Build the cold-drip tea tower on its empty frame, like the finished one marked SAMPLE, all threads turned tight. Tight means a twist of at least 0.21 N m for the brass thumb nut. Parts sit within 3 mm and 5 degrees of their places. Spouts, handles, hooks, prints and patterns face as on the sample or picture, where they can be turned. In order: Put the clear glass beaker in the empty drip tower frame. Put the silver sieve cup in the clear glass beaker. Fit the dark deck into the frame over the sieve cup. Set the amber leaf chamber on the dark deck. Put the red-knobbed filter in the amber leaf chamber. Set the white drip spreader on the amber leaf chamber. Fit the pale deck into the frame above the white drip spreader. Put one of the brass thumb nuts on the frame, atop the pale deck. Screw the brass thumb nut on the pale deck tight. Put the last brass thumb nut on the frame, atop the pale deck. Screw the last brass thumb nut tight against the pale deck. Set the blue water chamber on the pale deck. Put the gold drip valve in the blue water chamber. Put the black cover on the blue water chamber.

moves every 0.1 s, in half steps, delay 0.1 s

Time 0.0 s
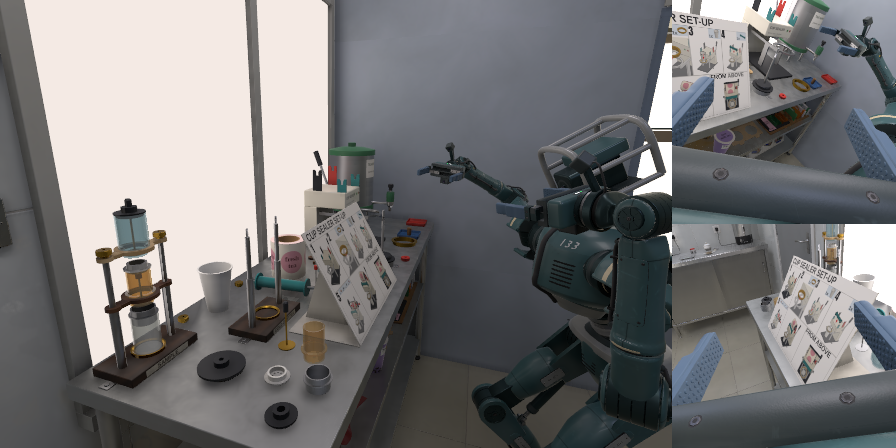C514 R581539569435507424424490564110e680572626 L590534432466509594592481535110e619604379

hold
R500498500 L500498500
R500490500e500490500 L500490500e500490500
R500480500e500480500 L500480500e500480500
R500470500e500468500 L500470500e500470500
R500464500e500462500 L500464500e500462500
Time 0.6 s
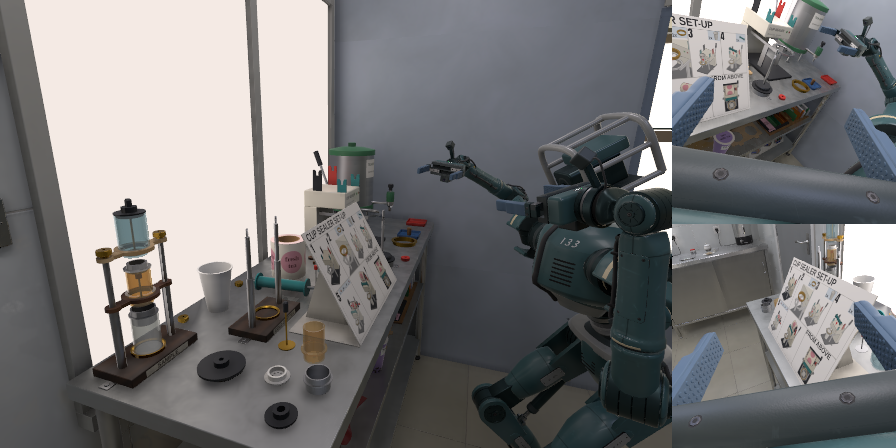C514 R581537569435507424424490564110e680570626 L590532432466509594592481535110e619602379

R500454500e498458500 L500454500e500454500
R500446500e496454500 L500446500e498446498
R500450500e496458500 L500452500e498452498
R500462500e498464500 L500462500e500462500
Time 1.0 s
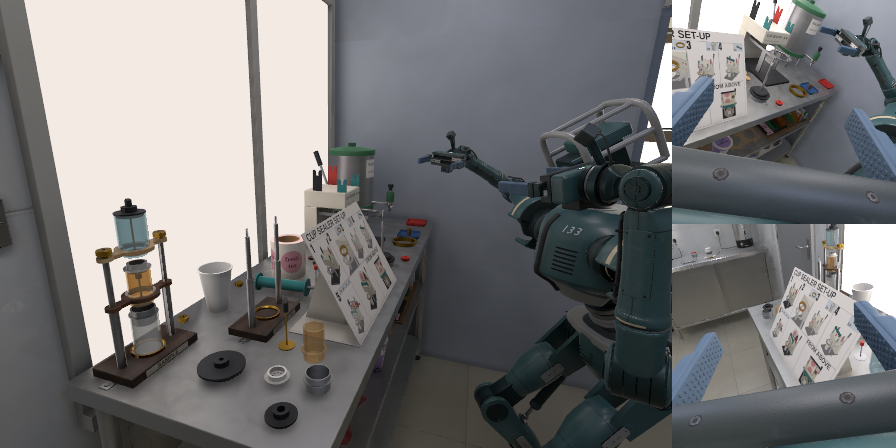C514 R581527569435506424424489564110e680561626 L590523432466509594592481535110e619592378

R500464500e500464500 L500462500e500464500
R500462500e500462500 L500462500e500462500
R500462500e500462500 L500464500e500464500
R500462500e500464500 L500464500e500464500
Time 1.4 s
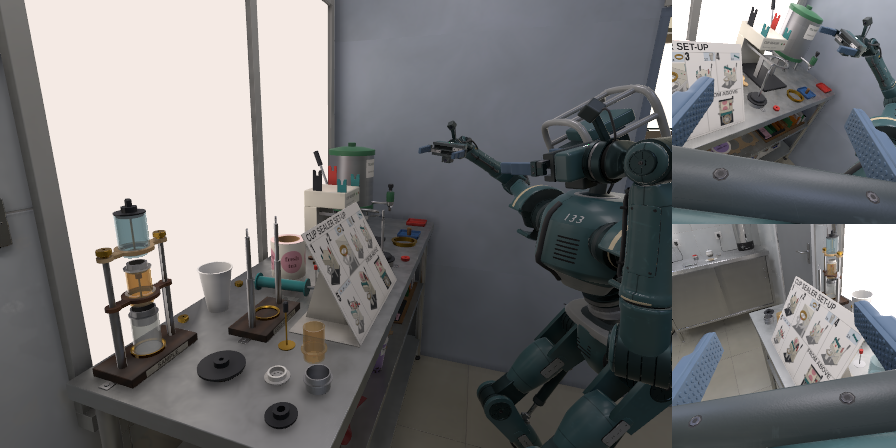C514 R581519569435507424424490564110e679553626 L590514432466509594592481535110e619584378

R500466500e500466500 L500466500e500466500
R500466500e500466500 L500464500e500464500
R500468500e502464500 L500466500e502466500
R500462500e500460500 L500462500e500462500
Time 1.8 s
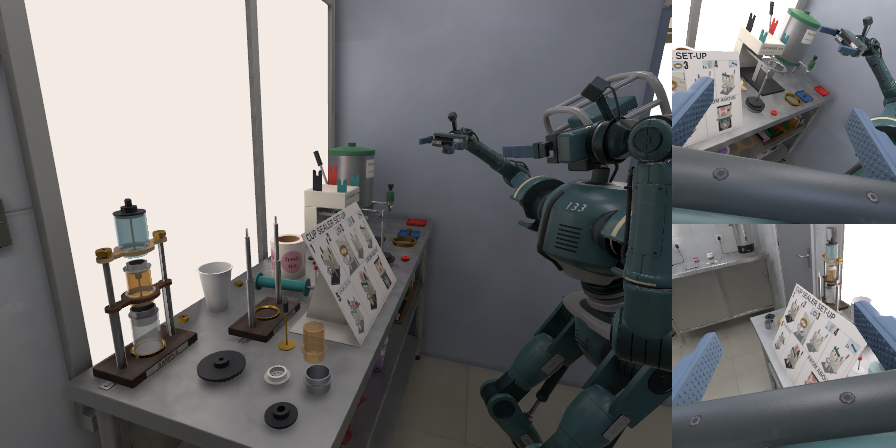C514 R581511569435507424424490564110e679546626 L590507432466509594592481535110e619576378

R500462500e500462500 L500464500e500464500
R500464500e500464500 L500464500e500464500
R500464500e500464500 L500464500e500464500
R500462500e500464500 L500462500e500462500
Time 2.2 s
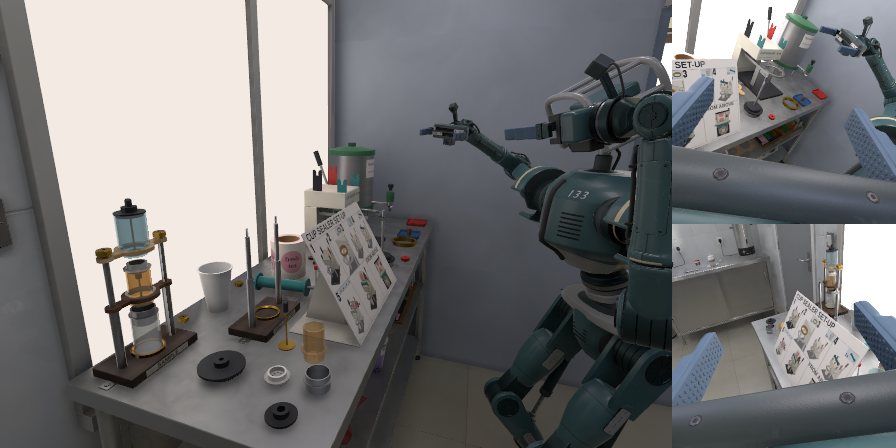C514 R581504569435507424424490564110e679538626 L590499432466509594592481535110e619569378

R500462500e498464500 L500462500e500462500
R500464500e500464500 L500464500e500464500
R500466500e500464500 L500466500e500466500
R500466500e502464500 L500466500e500466500
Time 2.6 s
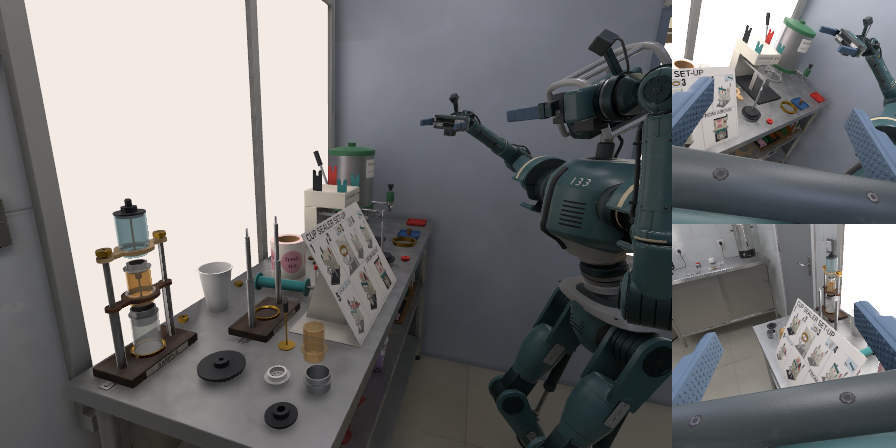C514 R581496569435507424424490564110e679530626 L590491432466509594592481535110e619561378

R500464500e500464500 L500464500e500464500
R500464500e500464500 L500464500e500464500
R500464500e500464500 L500466500e500466500
R500466500e500464500 L500466500e500466500
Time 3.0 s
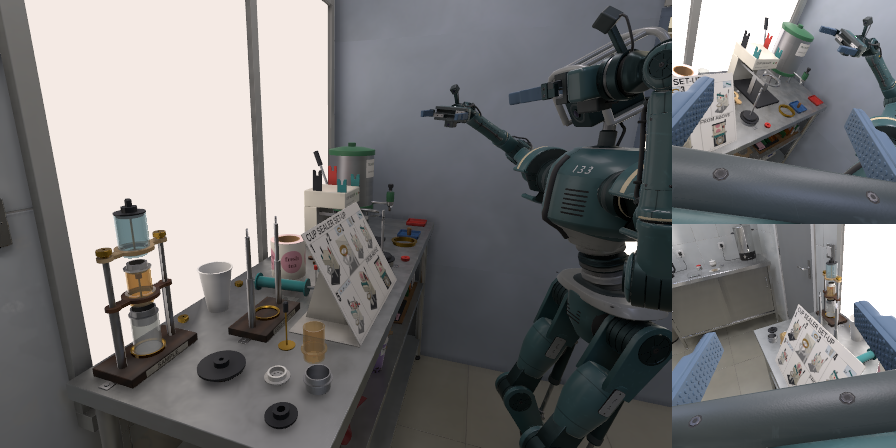C514 R581488569435507424424490564110e679523626 L590484432466509594592481535110e619553378

R500464500e500464500 L500464500e500464500
R500466500e500464500 L500464500e500464500
R500468500e502464500 L500468500e502468502
R500476500e506464500 L500476500e504476502
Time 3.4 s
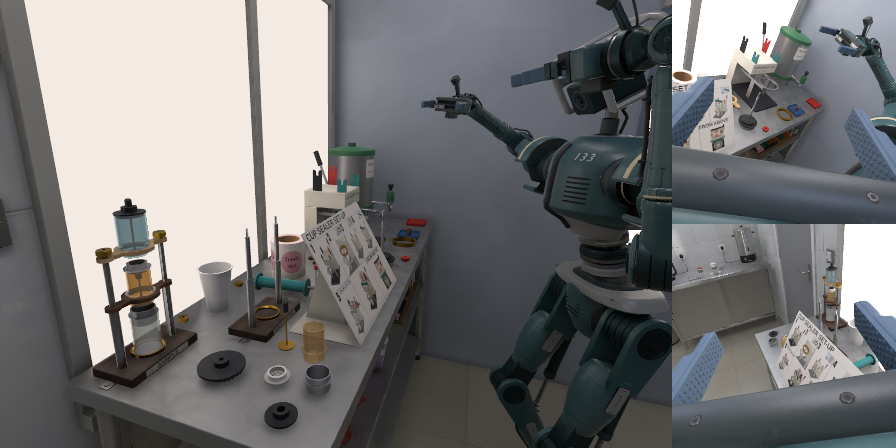C514 R581481569435507424424490564110e680515626 L590476432466509594592481535110e619546378

R500484500e506478500 L500486500
Re502492500
L500498500
hold
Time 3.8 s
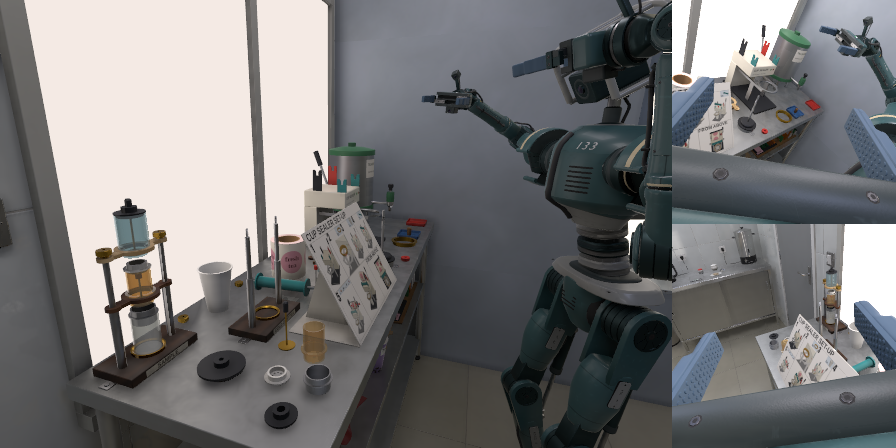C514 R581477569435507424424490564110e680510626 L590473432466509594592481535110e620543379

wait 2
R500502498
R500514492502498494500
R500530484506494488500e484502502
R498548474512492480500e474508506
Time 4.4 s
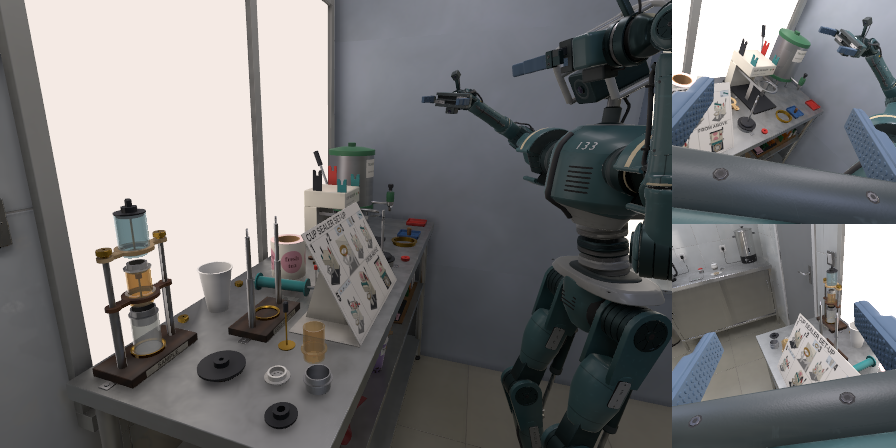C514 R581479568436508424423490563110e680510626 L590473432466509594592481535110e620542379

R497568468515492472500e466508507
R497584466519494464500e460514509
R499598470523496460500e452516507
R498606478529502457500e448520507
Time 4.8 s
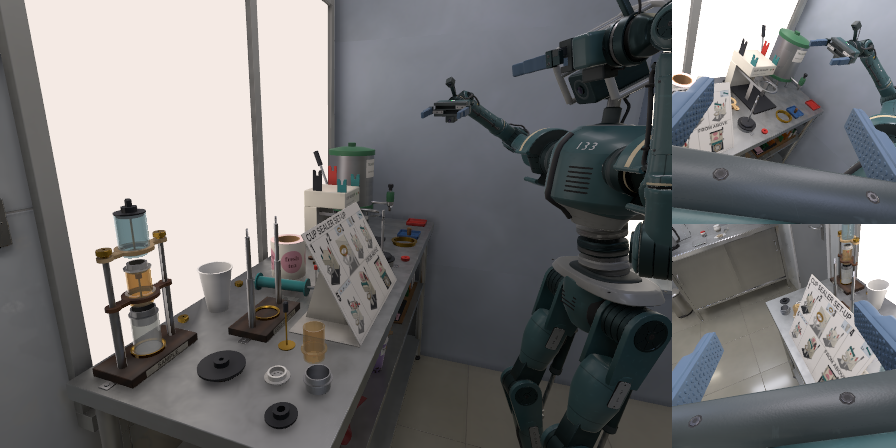C514 R581495561445531423419502558110e671513628 L590473432466509594592481535110e619542379

R496612488531510455500e444524505
R492608498533518455500e440528503
R488602510533528459500e438530501
R482592520533536467500e440534497
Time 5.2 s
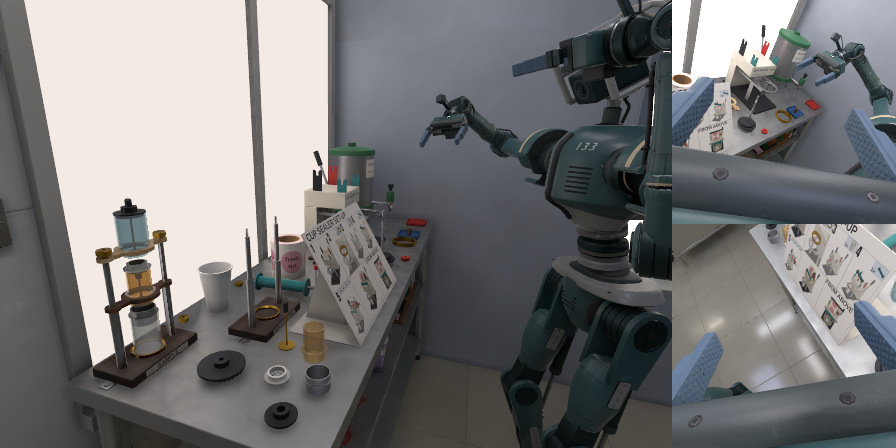C514 R580515559454560435425512565110e662517628 L590473432466509594592481535110e619542379

R479578528530544473500e442534495
R475562534526548482500e448536489
R473546536522552490500e450534489
R475534534516552496500e454536487
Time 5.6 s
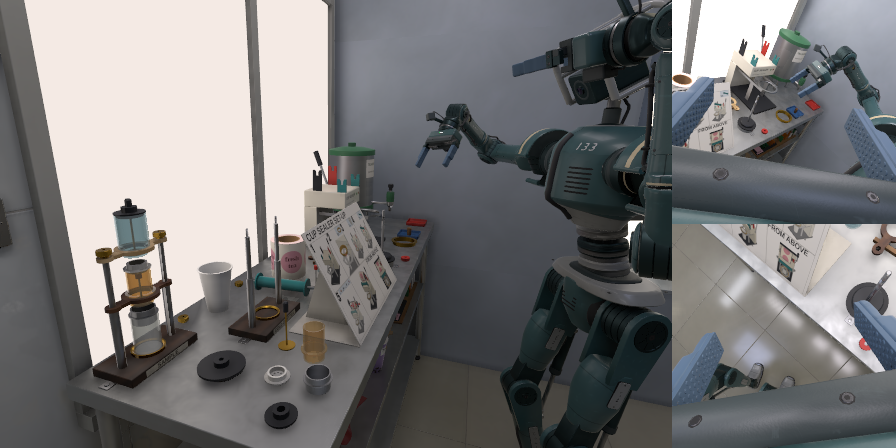C514 R575533565452582467454508588110e648526627 L590473432466509594592481535110e619542379

R477522530512550500500e460532489
R481514528508544504500e468530489
R484508524504536506500e476524488
R488504518502528504500
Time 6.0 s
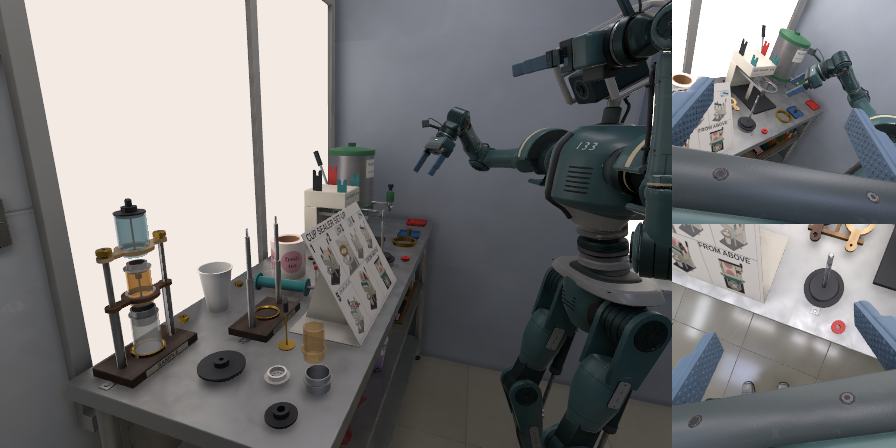C514 R570538572445583492486501599110e641532625 L590473432466509594592481535110e620542379

R494502510502518504500
hold
R500500500
hold
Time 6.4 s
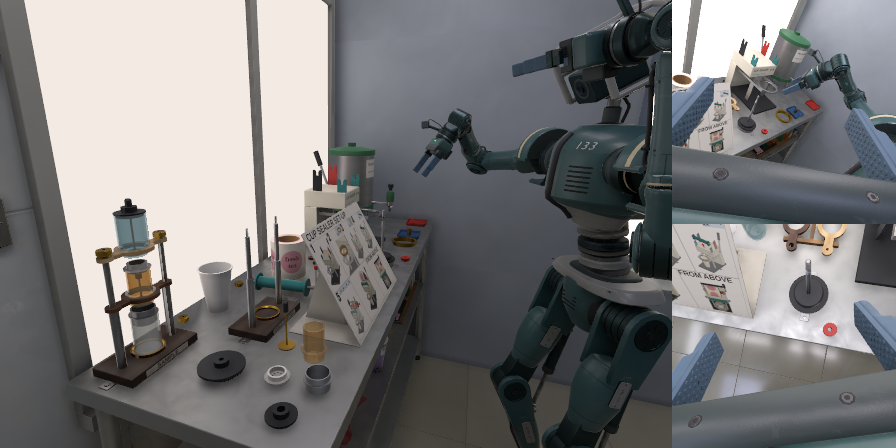C514 R569538573442582499497500600110e640533624 L590473432466509594592481535110e620542379

hold
hold
B503498504
B510492513
B520485526
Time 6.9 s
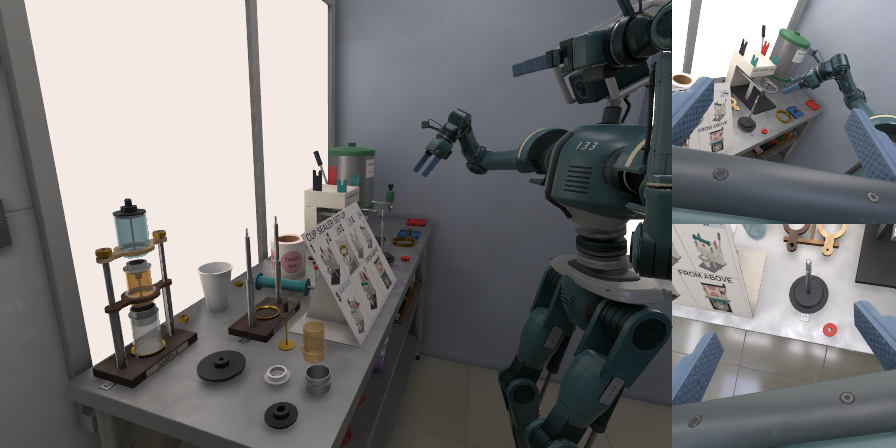C514 R568538573442582498497500600110e639533624 L590473432466509594592481535110e620542379

B530479538
B538475547
B544471554
R498500500 B547468559
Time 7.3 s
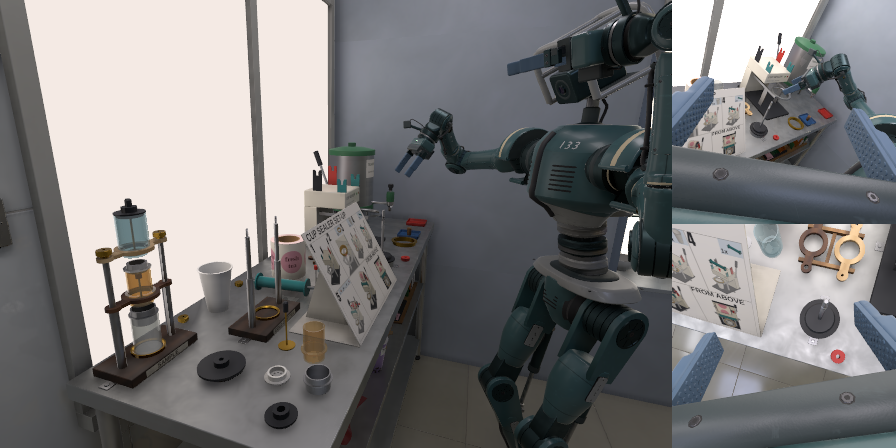C514 R549538569443582493487500599110e615533627 L585473431457509590588481544110e620542381

B548468560
B547469559
B544471555
B539474548
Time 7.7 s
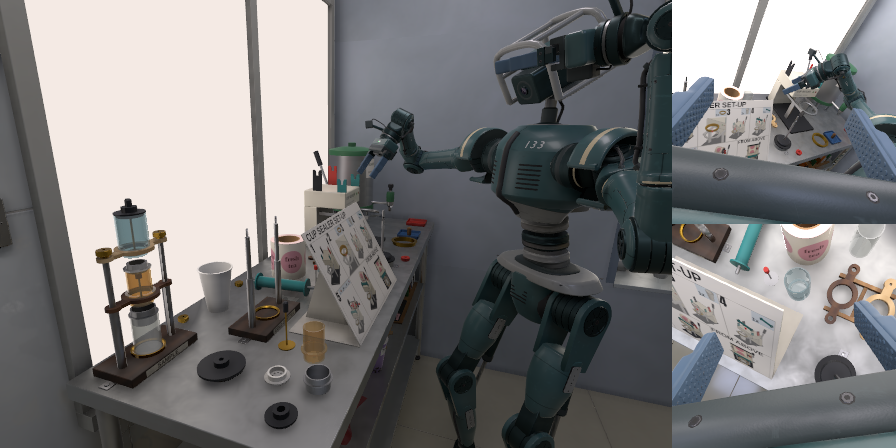C514 R517538558445582483470500595110e572533626 L577473428442509581579481559110e620542384

B531479539
B522485528
B512491516
hold
